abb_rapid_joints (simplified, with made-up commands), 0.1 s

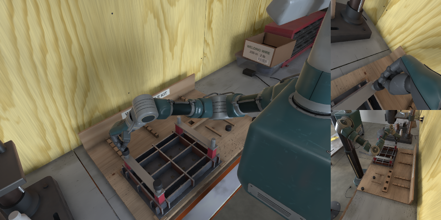R joints 53 8 -62 99 27 -85 44, 523 149 180, 2 2 -100, 90 44 2, 0, tips 15 48 122, 24 47 124, 5 46 123, -10 43 56, -22 42 51. Torso joints 796. Base. Camera 25 371 749, 58 -53 -62, -70 -71 -6
MoveAbsJ [52.9,8.1,-62.3,99.2,26.7,-85.4,43.6], v10, fine, tool0;
g_MoveTo 0.0;
Set_thumb [15.3,48.1,121.9];
Set_index [24.2,46.7,124.0];
Set_middle [5.2,45.7,122.9];
Set_ring [-10.0,42.7,56.1];
Set_little [-22.1,41.5,50.6];
Set_torso [795.5];
Set_base [0.0,0.0,0.0];

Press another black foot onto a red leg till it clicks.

MoveAbsJ [54.2,8.2,-62.5,99.7,28.1,-86.9,44.0], v60, fine, tool0;
Set_thumb [19.7,74.6,106.5];
Set_index [19.2,34.8,118.1];
Set_middle [4.8,35.1,116.2];
Set_ring [-9.8,42.6,56.8];
Set_little [-21.8,41.5,50.5];
Set_torso [794.7];
Set_base [0.0,-0.1,0.0];
